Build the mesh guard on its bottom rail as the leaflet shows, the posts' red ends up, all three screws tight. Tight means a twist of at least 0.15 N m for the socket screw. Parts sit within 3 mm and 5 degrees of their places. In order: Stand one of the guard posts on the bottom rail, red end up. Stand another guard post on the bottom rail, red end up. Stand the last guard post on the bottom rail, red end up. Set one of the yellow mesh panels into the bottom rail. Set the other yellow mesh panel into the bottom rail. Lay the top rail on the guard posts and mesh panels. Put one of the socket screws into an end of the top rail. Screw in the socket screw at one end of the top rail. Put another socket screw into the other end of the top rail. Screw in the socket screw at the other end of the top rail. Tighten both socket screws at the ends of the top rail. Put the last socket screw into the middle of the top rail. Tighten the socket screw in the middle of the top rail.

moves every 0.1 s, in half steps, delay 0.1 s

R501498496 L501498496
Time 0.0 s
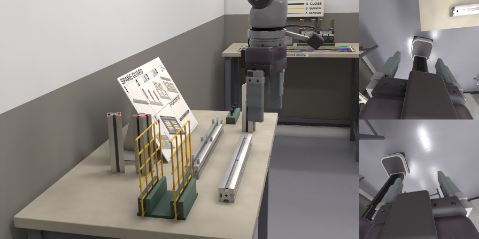C517 R643570581501600500550500587094e647461535 L539567468500600500550500587094e573457437

R501492496 L500494497
R501478498e500482500 L500480497e500482500
R501462498e500464500 L502464497e500464500
R501452496e501454498 L502452497e501454498
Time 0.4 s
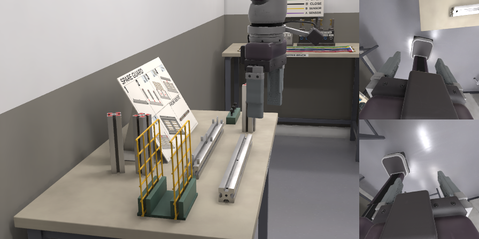C517 R643567581501600500550500587094e647459534 L539564468500600500550500587094e574456437

R501446496e499454494 L501446496e504454495
R501450496e500456497 L501452496e502456497
R501458496e500460500 L501460496e499460502
R501464498e499462504 L501464498e498462503
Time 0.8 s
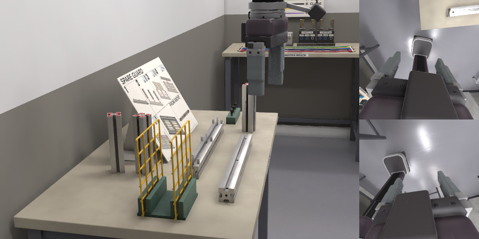C517 R644557581501600500550500587094e647449534 L539554468500600500550500587094e574446436

R501474498e499470507 L501474498e494468505
Re501486506
hold
hold
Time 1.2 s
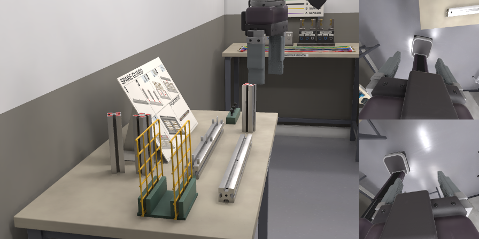C517 R644553581501600500550500587094e647443535 L539550468500600500550500587094e573439437

hold
L501498496
B501499500
B503493502
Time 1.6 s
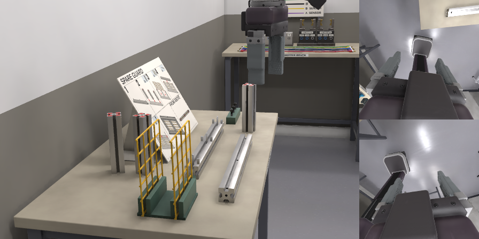C517 R644553581501600500550500587094e647444535 L539549468500600500550500587094e573439437

B507483506
B512473510
B516465512
B519457514
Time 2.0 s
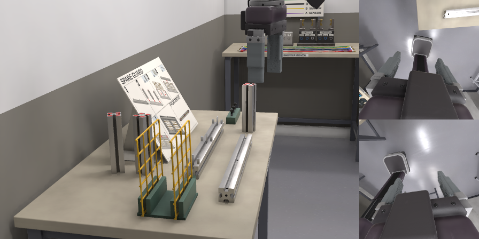C517 R641552589501600500548499588094e646443542 L540549474500600500548500588094e574439443

B522450517
B524444519
B526441520
B527439521
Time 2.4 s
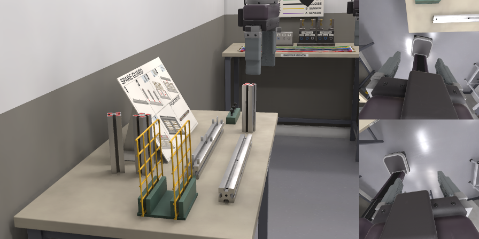C517 R636552614501600500543500590094e643443565 L541549494500600500543500590094e576439463

B528439521
B527441520
B525444519
B523449517
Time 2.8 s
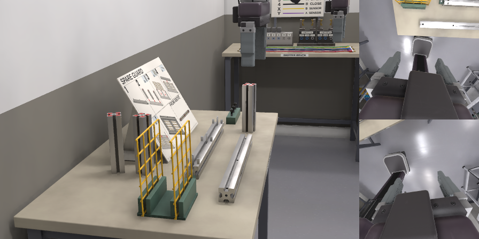C517 R628553643501600500538500593094e638443594 L540549518500600500537500593094e578439488

B520455515
B517462513
B513470510
B509480507
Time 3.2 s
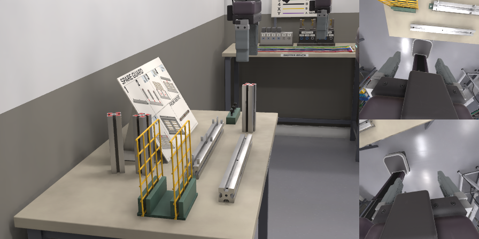C517 R621553663501600500534500594094e633443615 L539549533500600500533500594094e578439507

B504490504
B503494502
B509491502
B518483505
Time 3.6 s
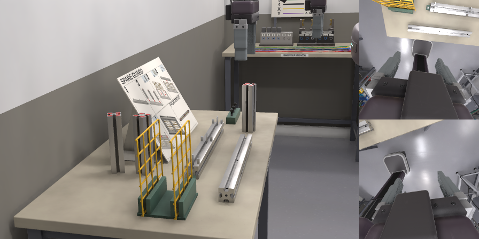C517 R619552667501600500532500595094e631443622 L538549536500600500532500595094e578439512

B526474507
B533467509
B539462511
B543458512
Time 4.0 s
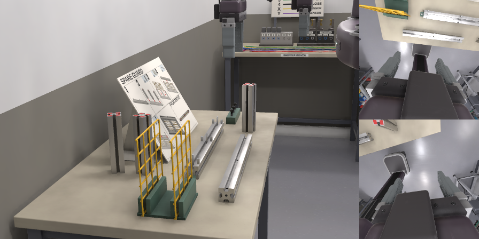C517 R608553682500600500530500595094e622444636 L530549550500600500530500595094e571439525

B545456512
B545456512
B543458512
B539461511
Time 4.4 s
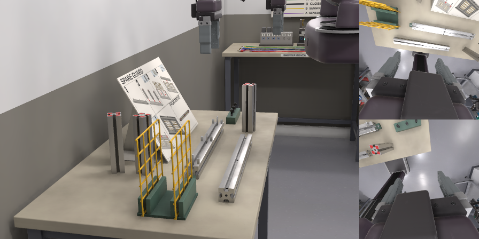C517 R590553706501600500527500596094e606443659 L517550571500600500526500596094e559439546

B533466510
B527473508
B519482505
B509491502
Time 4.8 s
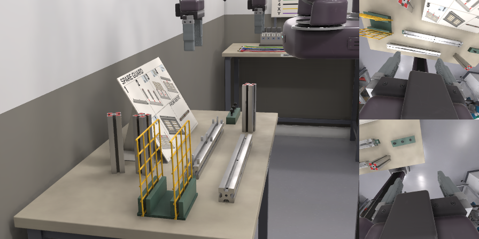C517 R576553722501600500524500597094e593443676 L507550585500600499524501597094e550439562

hold
hold
hold
hold
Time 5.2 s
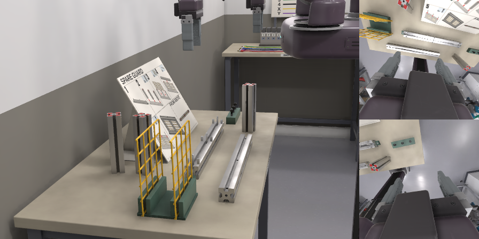C517 R576552722500600500524500597094e591443679 L507549585500600500523500597094e548439565

hold
hold
hold
hold
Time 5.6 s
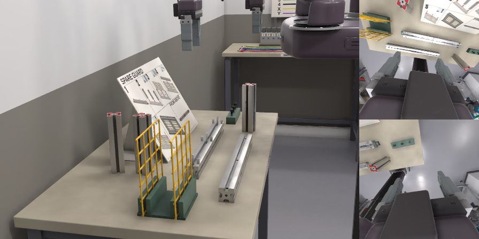C517 R575553723501600500524500597094e591444679 L506550586500600500524500597094e548439565

R503498492500500500474 L502500494500500500474
R498504483500502500500 L492508494500502500500
R492512468500504500500 L477518490500506500500
R486522446500508500500 L459532484500512500500
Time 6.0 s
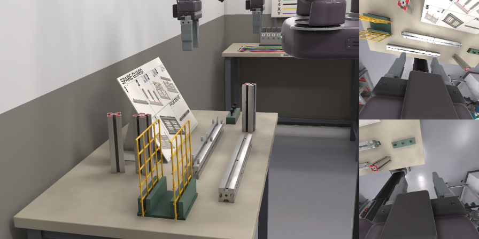C517 R575554721501600500525500597068e591444679 L505551585500600500525500597068e547440565

R480532424500510500500 L444544477502516501500
R477536409502512501500 L435554470502518501500
R476538403500514500500 L429558468502520501500
R478540404499514502500 L428558469500520503500
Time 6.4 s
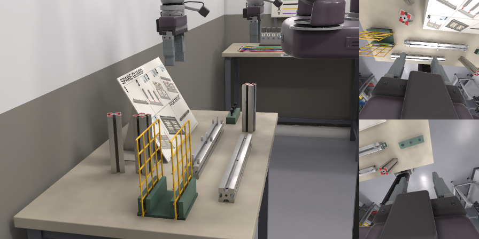C517 R570561704501600501533499594068e587443674 L492561580501600500537500593068e536448565

R478540404499514502500 L429558471500520503500
R478542404499514502500 L429558471499520502500
R478542404499512502500 L432558473499520502500
R478540404499512502500 L446562478500516503500
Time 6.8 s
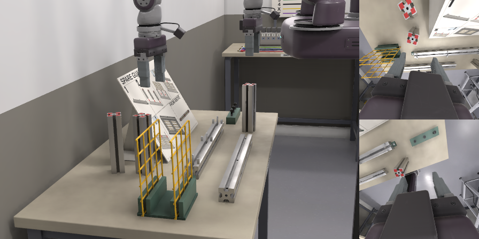C517 R564571684501600501543499590068e579446669 L477575574501600500550499586068e522462563

R479540410499512502500e456532459 L462562483500510503500e478538496
R483546424499510502500 L482550491500506503500
R489550446499508502500 L495536496
R496544476500504500500e468542493 L503518500
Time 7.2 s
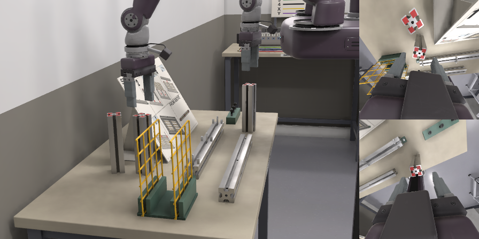C517 R560581666500600500550500587068e568453663 L469587571501600500556499583068e513474562

R496534495e479534504 L504504501
R500518500e491520505
Re498506503
hold
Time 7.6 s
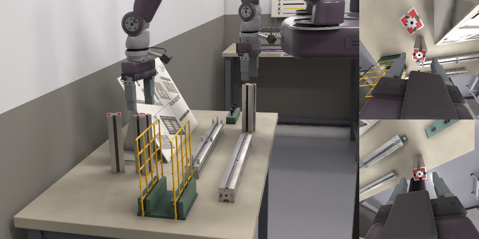C517 R559588664500600500551500586068e562461662 L470588572500600500556500583068e513476562

hold
hold
hold
hold
L504496498
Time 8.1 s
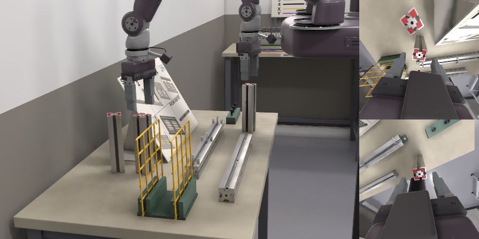C517 R559588664500600500551500586068e562461662 L470588571500600500556500583068e513476562

R503498500
hold
hold
R502510501 L502512501
R502526501 L502526501
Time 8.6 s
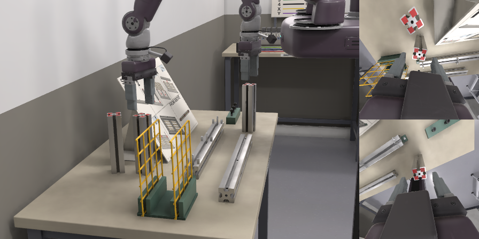C517 R559587664500600500551500586068e562461662 L470588571500600500556500583068e513476562

R500544500 L502544501
R500558500 L502558501
R502558501 L502560501
R502550501 L502552501
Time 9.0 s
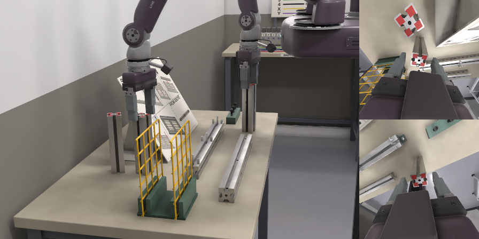C517 R559597665500600500551500586068e557470665 L470598572500600500556500583068e510484563

R503536500 L503538500
R504522498 L504524498
R504510498 L502510497
hold
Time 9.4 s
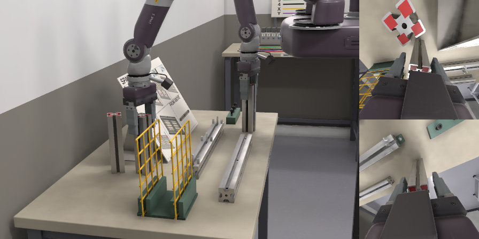C517 R559606665500600500551500586068e554479667 L470607572500600500556500583068e509491564

hold
hold
R501498498500500500460 L503498500500500500460
R501498498500500500460 L503498500500500500460
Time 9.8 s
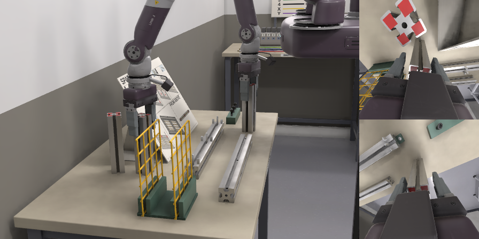C517 R559606665500600500551500586068e554479667 L470607572500600500556500583066e508492563

R501498498502500501460 L503498500502500501460
R503498500502500501490 L503498500502500501490
R502498501500500500490 L501498498500500500490
R502498501500502500490 L500498500500500500490
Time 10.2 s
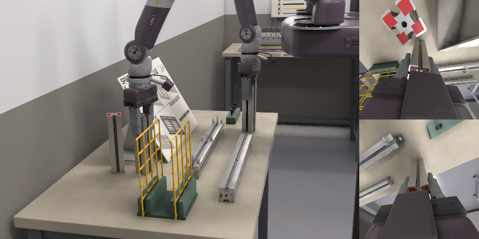C517 R559606665500600500551500586044e554479667 L470607572500600501556500583044e508491563

R501490498 L502490501
R501474498 L503474500
R495448496500496500500 L506450499
R486422495500494500500 L512422504500498500500
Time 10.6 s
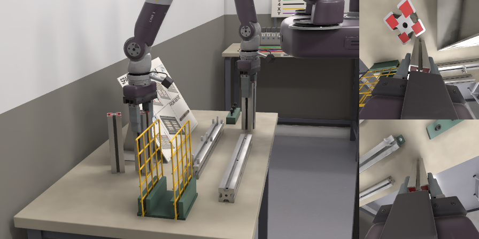C517 R558602665500600500551500586044e555477666 L470604572500600501556500583044e509489563

R465416490500490500500 L526412515500496500500
R436428488500482500500e488436466 L542414530500492500500e518458506
R414444484500476500500e483456464 L560432546498488499500e546436528
R404456484500472500500e497482475 L573454559498484499500e543444539
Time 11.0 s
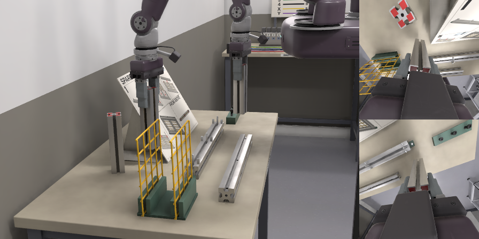C517 R548586662500600500542500591044e557461660 L476586577499600501552500585044e515474565

R414470487502474501500e488492470 L581474565501484498500e523474523
R437490487500482503500e488498486 L585486566501484498500e539472545
R462508491500488503500 L587490567500482500500
R484524495 L587490567500482500500
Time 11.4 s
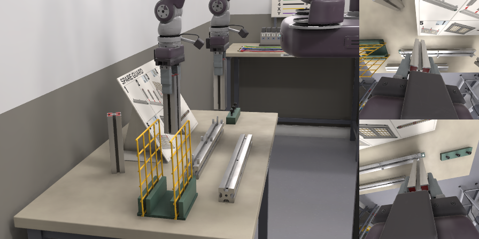C517 R531582660500600501526499596044e554458653 L493582591499600500541500591044e525464574

R496524499 L587490564501482498500
R500510500500500500500 L584492565500482497500
R501500498 L573498556500486497500
L558510542501490498500
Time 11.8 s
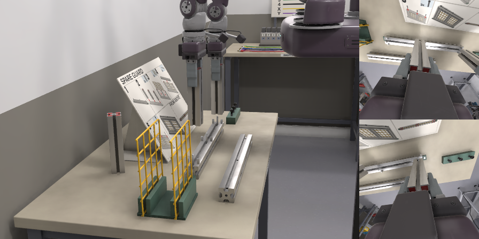C517 R530586660500600501525499597044e551463653 L511580605499600500529501596044e535460584

L536522525503492500500
L517530511
L506526502
L503512500500500500500
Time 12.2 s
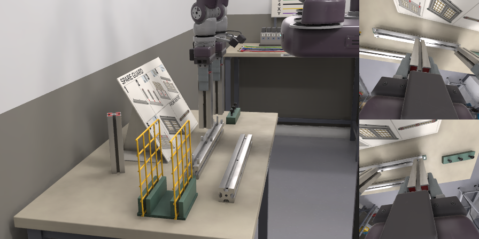C517 R530586660500600501525499597044e551463653 L517586610500600500525500597044e538463591

hold
R504496498
hold
hold
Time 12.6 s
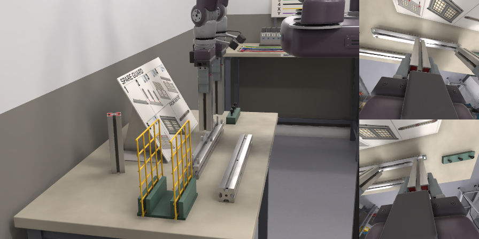C517 R530586660500600501525499597044e551463653 L517587611500600500525500597044e538465591

hold
R502496497
hold
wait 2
R501498498 L502500497
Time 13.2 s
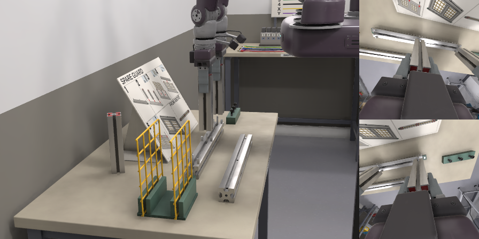C517 R530586660500600501525499597044e551463653 L517587611500600500525500597044e538465591

R500502497 L502504497
R498504499 L501506498
R498504499 L503508500
R501506498 L504508498
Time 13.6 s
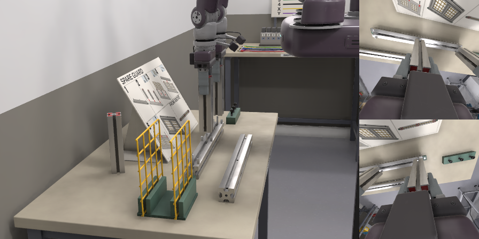C517 R530588660500600501525499597044e550464653 L517588610500600500525500597044e537466592

R502508497 L502508497
R502508497 L501508498
R501508498 L501508498
R501506498 L501506498
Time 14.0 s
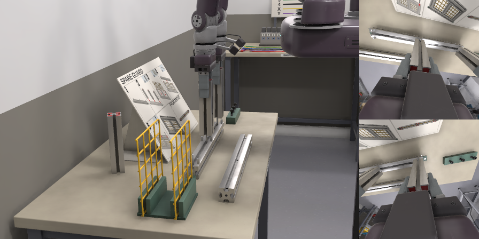C517 R529590660500600501525499597044e549466653 L517591610500600500525500597044e536468593

R504506498 L501508498
R504508498 L502508497
R501508498 L502508497
R501508498 L501508498
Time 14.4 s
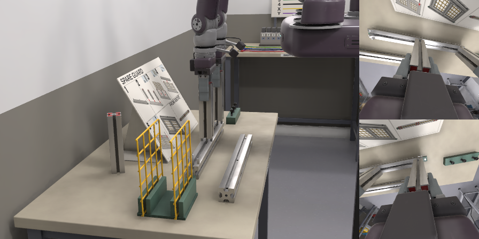C517 R530593660500600501525499597044e548468654 L517593610500600500525500597044e536470593

R501508498 L503508500
R502508497 L503508500
R502506497 L502508497
R501506498 L502508497
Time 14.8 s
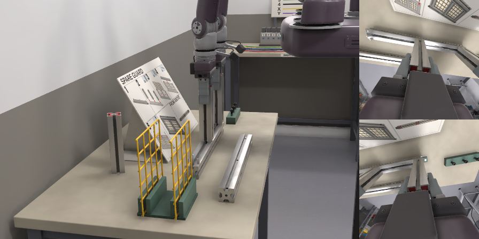C517 R530595660500600501525499597044e547470654 L517596611500600500525500597044e535472594

R501504498 L501504498
hold
hold
L501496498
hold
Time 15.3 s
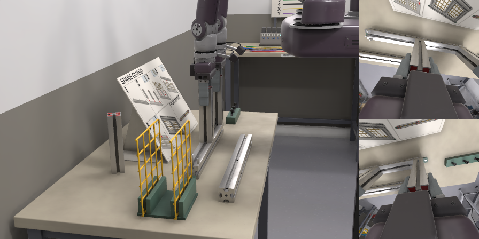C517 R529596660500600501525499597044e546471654 L517597611500600500525500597044e534473594

hold
hold
R504500498502500501516 L501498498500500500524
hold
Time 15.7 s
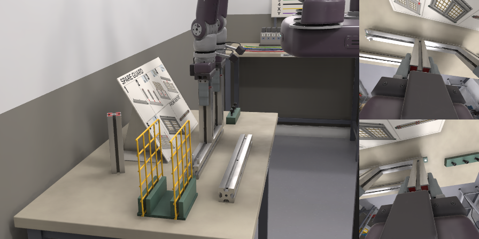C517 R529596660500600501525499597044e546471654 L517597611500600500525500597044e535473594

R501500498
hold
hold
hold
R501496498
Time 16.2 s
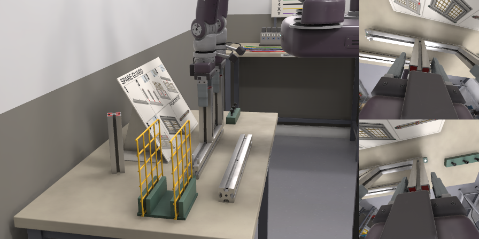C517 R529596660500600501525499597060e546471654 L517597611500600500525500597068e534473594

R503482500 L504486498
R504464498 L504468498
R502438497 L502440497
R501414498 L501420496
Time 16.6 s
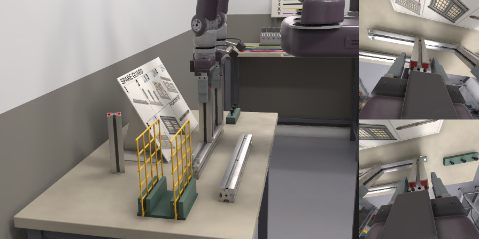C517 R530591660500600501525499597060e548468654 L517592611500600500525500597068e535470594

R513404510 L492420491500498500500
R527406524498500499500 L477436484500496500500
R539414541 L451462472500492500500
R548422555 L425482463500486500500
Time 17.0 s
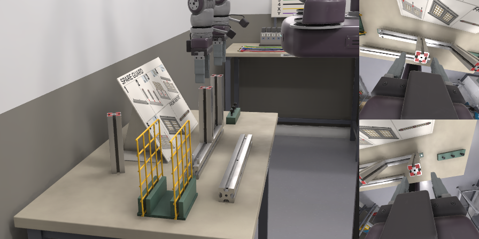C517 R533571664499600501525500597060e559452653 L513577608499600501522499597068e539458587

R552428558 L410494453498484499500
R549434551 L404496451498484499500
R539448541 L404496448499484502500
R529468525 L404494448500484503500
